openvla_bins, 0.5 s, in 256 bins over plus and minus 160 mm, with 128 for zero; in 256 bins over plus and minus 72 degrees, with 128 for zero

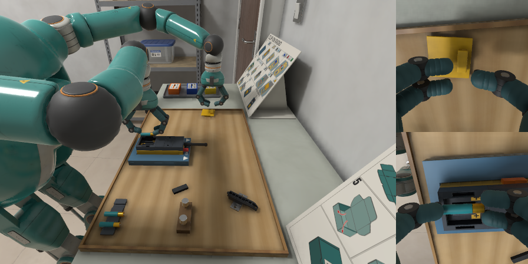R -157 3 667, 2 84 54, 100 0 -4, 36, tips 0 -27 130, 12 25 130, -12 27 131. L 58 -108 879, 1 84 54, 99 8 -14, 17, tips 0 17 129, 12 -16 131, -12 -17 130. Base. Camera 430, -2 -84 -54

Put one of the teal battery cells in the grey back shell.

128 136 133 128 128 128 67 128 128 128 128 128 128 128 128 128 128 128 128 128 128 128 34 128 128 128 128 128 128 128 128 128 128 128 128
